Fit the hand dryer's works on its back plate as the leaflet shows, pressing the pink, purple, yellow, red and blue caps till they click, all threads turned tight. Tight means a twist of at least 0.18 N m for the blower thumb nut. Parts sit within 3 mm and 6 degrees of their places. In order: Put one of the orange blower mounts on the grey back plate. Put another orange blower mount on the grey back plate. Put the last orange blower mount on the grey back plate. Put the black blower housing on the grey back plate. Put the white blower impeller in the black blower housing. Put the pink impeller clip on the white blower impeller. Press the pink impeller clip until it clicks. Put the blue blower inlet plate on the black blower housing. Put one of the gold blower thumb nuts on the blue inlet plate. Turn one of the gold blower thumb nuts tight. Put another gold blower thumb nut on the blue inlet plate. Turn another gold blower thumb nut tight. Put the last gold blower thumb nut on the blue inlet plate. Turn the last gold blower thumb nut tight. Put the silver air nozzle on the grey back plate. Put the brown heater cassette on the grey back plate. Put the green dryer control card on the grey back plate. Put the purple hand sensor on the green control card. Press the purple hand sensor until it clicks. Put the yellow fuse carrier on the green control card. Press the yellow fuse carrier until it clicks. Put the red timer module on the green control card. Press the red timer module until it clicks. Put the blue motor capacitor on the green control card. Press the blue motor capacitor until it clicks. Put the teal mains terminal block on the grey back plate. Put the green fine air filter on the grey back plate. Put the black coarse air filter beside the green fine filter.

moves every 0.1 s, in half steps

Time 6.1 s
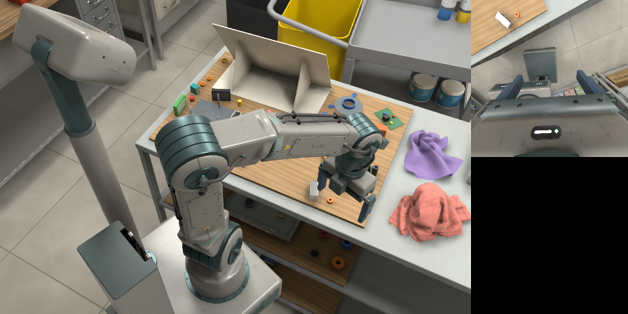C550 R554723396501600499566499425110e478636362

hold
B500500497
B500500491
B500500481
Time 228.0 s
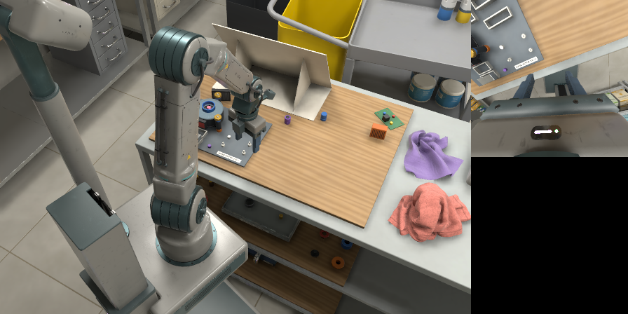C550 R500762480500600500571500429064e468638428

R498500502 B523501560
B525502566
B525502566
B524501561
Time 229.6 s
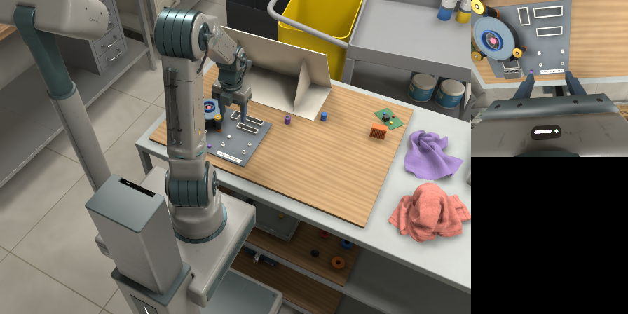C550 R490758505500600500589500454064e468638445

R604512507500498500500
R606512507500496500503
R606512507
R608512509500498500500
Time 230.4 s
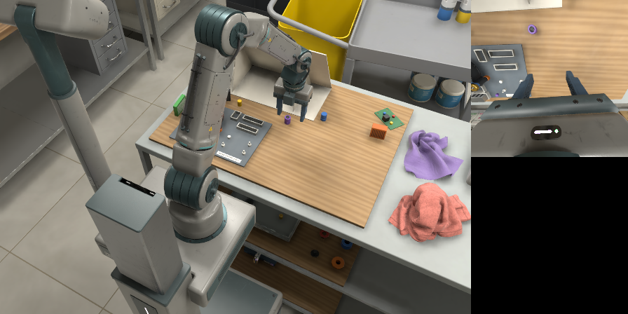C550 R539763509500600500591500458067e488648461

R606512507502498500500
R606510507502496498500
R606510507500496498500
R606512509
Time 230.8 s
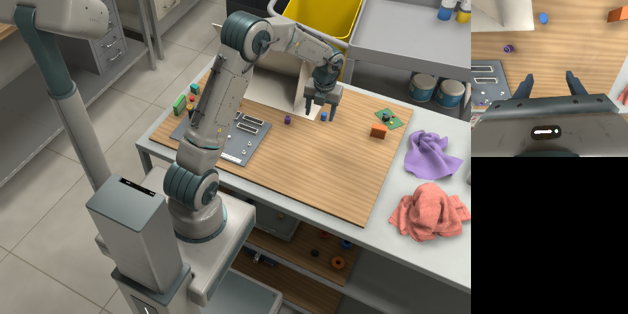C550 R563766510500600500592500460067e501656467

R606512509500498500500
R606512507
R606512507502496498500
R606512507
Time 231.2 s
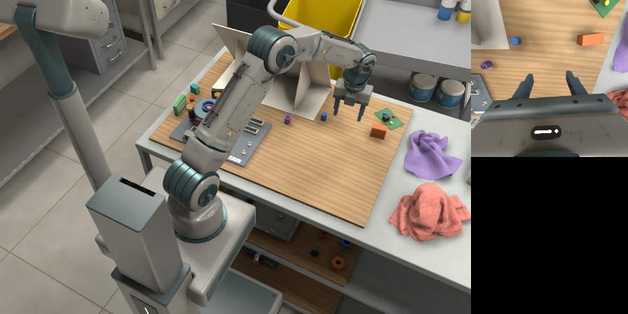C550 R586768512500600500593500462067e516669471

R606510507500498498500
R604512509500496500500
R600520509
R592528507
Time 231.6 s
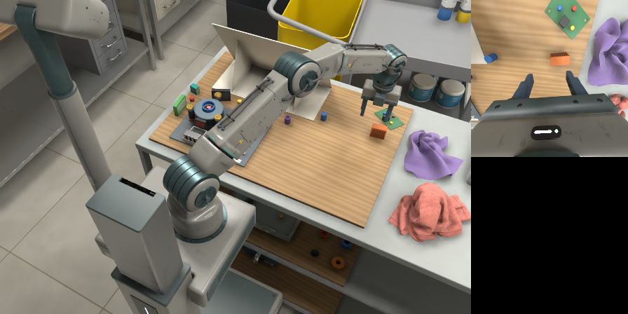C550 R608772513499600500593501464067e532689472

R558538506500498498500
R522542503
R502526502
hold
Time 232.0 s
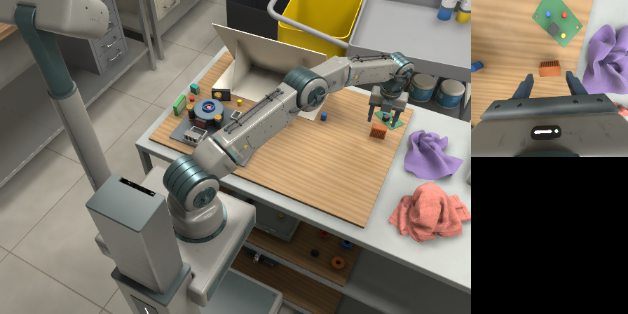C550 R614779514500600500593500464067e539702472

hold
hold
R500514502
R500528502502502500500
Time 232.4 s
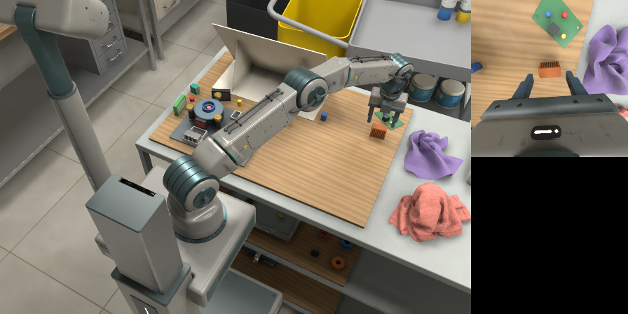C550 R614781514500600500593500464067e539702472

R500534500
R500530500
R500528500
R500526500
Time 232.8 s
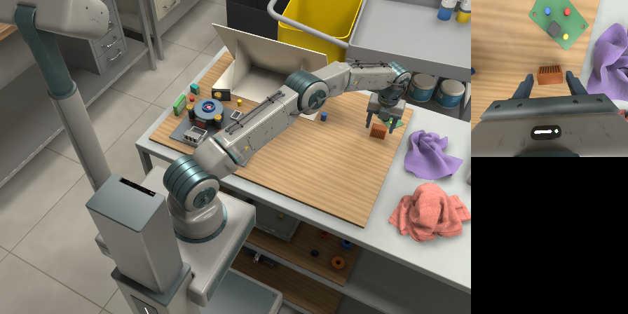C550 R614788514500600501593500464067e539705472

R500516500
hold
hold
R500498500500500500472
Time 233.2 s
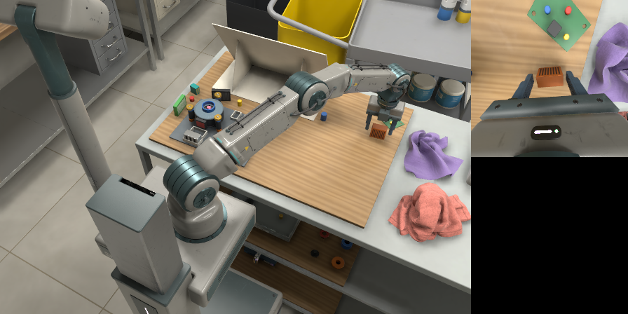C550 R614789514500600501593500464061e540706472

R500500500
hold
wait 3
R494474500
R482452501
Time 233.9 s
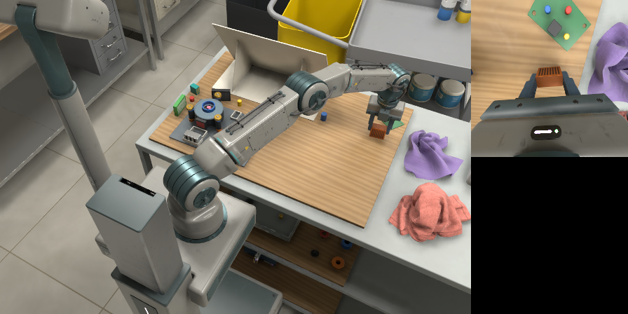C550 R613787514500600501593500464049e539704472

R450448499500502500500e456418511
R416462498
R398474499498504500500
R394482499
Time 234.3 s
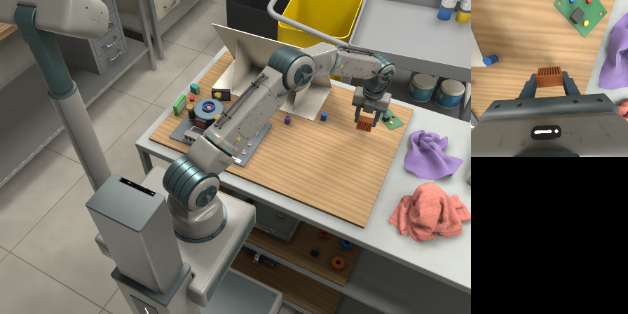C550 R597779514500600501593500462049e527684474

R394488499500502500500
R392488499500502502500
R390488499500504502500
R392488501
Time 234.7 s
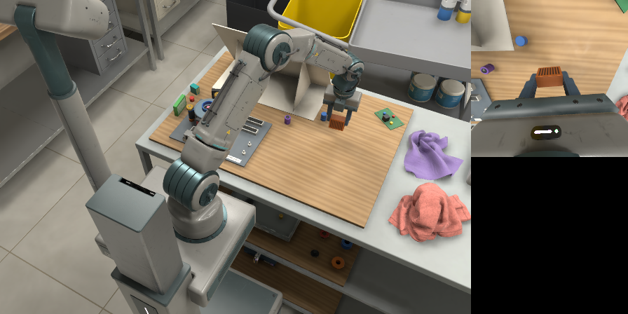C550 R574776514500600501592500460049e512668474

R392488501498502500500
R392488499498504500500
R392488499
R394486501500502502500
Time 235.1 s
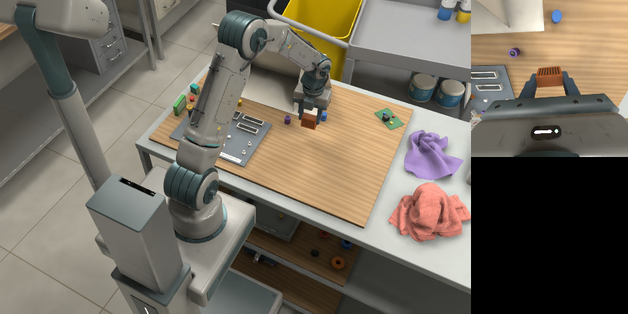C550 R550774514501600500591499458049e498657471

R394486501500502502500
R394488501500502502500
R392488501500504502500
R392488501
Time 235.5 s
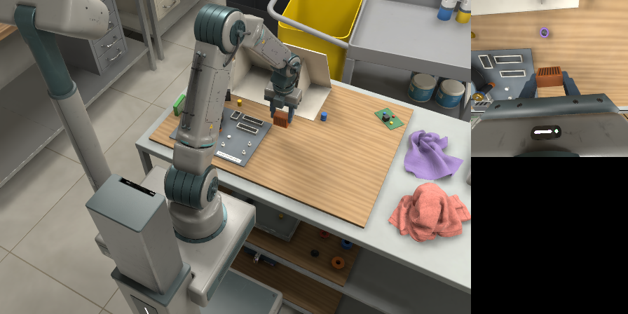C550 R526771514500600501590500456049e485650467

R392488499500502500500
R394488501500502500500
R394488501
R394488501498502502500
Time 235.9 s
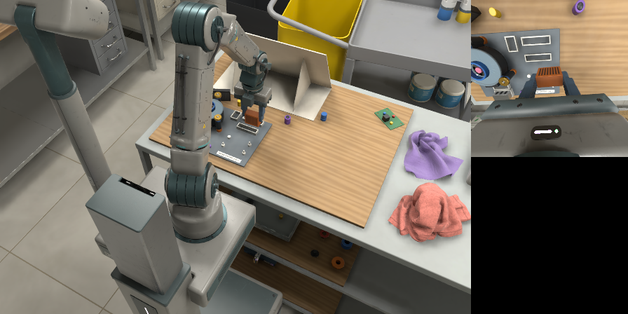C550 R503768514500600501589500455049e473645461

R392488501498504502500
R392490503
R394494507500502500500e454494487
R394500511
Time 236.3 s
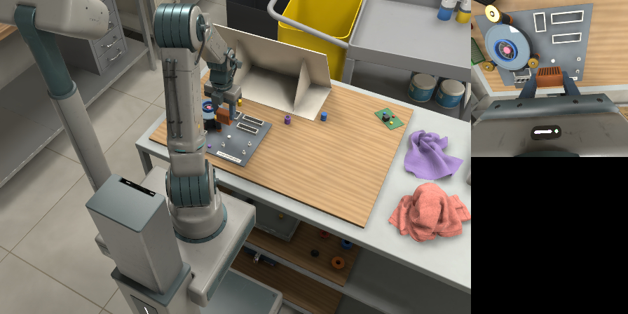C550 R479766515500600500588500453049e463643457

R397512519
R407526525
R433546522
R462560513
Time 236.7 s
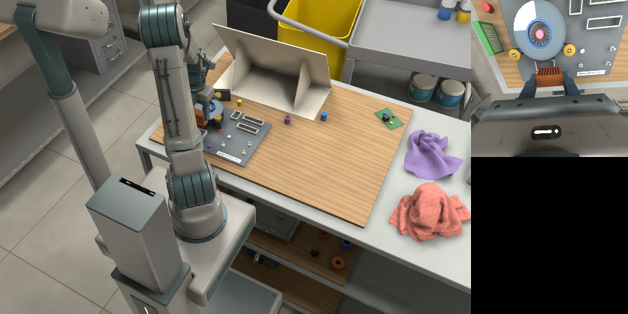C550 R459772519500600500588500453049e455646463

R484554504
R498540500
R500520500
hold
